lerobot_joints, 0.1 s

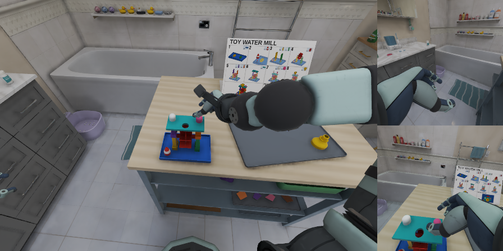R joints 151 40 64 137 66 12 55, 462 -117 236, 39 54 -74, 82 -57 2, 24, tips 13 14 104, 12 64 105, 5 36 62, -9 34 55. L joints 131 120 86 133 70 3 -19, 379 408 152, 47 -57 -68, -77 -64 1, 30, tips 13 -10 104, 12 -69 105, 5 -36 62, -9 -34 55. Torso joints 666. Base. Head -12 48. Camera 129 -15 548, 65 -14 -74, -21 -98 0
{"right_j1.pos": 151.2, "right_j2.pos": 39.8, "right_j3.pos": 64.2, "right_j4.pos": 137.3, "right_j5.pos": 66.1, "right_j6.pos": 12.2, "right_j7.pos": 55.0, "right_grip.pos": 29, "right_thumb_x.pos": 12.7, "right_thumb_y.pos": 14.2, "right_thumb_z.pos": 104.0, "right_index_x.pos": 12.0, "right_index_y.pos": 64.4, "right_index_z.pos": 105.4, "right_middle_x.pos": 5.3, "right_middle_y.pos": 36.3, "right_middle_z.pos": 62.0, "right_ring_x.pos": -8.5, "right_ring_y.pos": 34.0, "right_ring_z.pos": 55.0, "left_j1.pos": 130.7, "left_j2.pos": 119.7, "left_j3.pos": 86.1, "left_j4.pos": 133.3, "left_j5.pos": 70.4, "left_j6.pos": 2.6, "left_j7.pos": -18.9, "left_grip.pos": 37, "left_thumb_x.pos": 12.5, "left_thumb_y.pos": -9.9, "left_thumb_z.pos": 104.5, "left_index_x.pos": 12.3, "left_index_y.pos": -68.6, "left_index_z.pos": 105.0, "left_middle_x.pos": 5.4, "left_middle_y.pos": -36.4, "left_middle_z.pos": 62.1, "left_ring_x.pos": -8.6, "left_ring_y.pos": -33.9, "left_ring_z.pos": 55.4, "t1.pos": 666.4, "forward.pos": 0.0, "left.pos": 0.0, "turn_left.pos": 0.0, "pan.pos": -11.9, "tilt.pos": 48.0}

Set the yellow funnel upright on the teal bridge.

{"right_j1.pos": 153.2, "right_j2.pos": 50.9, "right_j3.pos": 61.0, "right_j4.pos": 139.2, "right_j5.pos": 68.5, "right_j6.pos": 12.4, "right_j7.pos": 47.3, "right_grip.pos": 30, "right_thumb_x.pos": 12.8, "right_thumb_y.pos": 14.1, "right_thumb_z.pos": 104.0, "right_index_x.pos": 11.6, "right_index_y.pos": 64.3, "right_index_z.pos": 105.0, "right_middle_x.pos": 5.3, "right_middle_y.pos": 36.3, "right_middle_z.pos": 62.2, "right_ring_x.pos": -8.5, "right_ring_y.pos": 34.0, "right_ring_z.pos": 54.3, "left_j1.pos": 130.7, "left_j2.pos": 119.9, "left_j3.pos": 85.9, "left_j4.pos": 133.3, "left_j5.pos": 70.2, "left_j6.pos": 2.6, "left_j7.pos": -19.1, "left_grip.pos": 38, "left_thumb_x.pos": 12.6, "left_thumb_y.pos": -9.5, "left_thumb_z.pos": 104.5, "left_index_x.pos": 12.2, "left_index_y.pos": -68.4, "left_index_z.pos": 105.0, "left_middle_x.pos": 5.4, "left_middle_y.pos": -36.4, "left_middle_z.pos": 62.2, "left_ring_x.pos": -8.6, "left_ring_y.pos": -33.9, "left_ring_z.pos": 55.5, "t1.pos": 666.9, "forward.pos": 0.0, "left.pos": 0.0, "turn_left.pos": 0.0, "pan.pos": -11.9, "tilt.pos": 48.0}
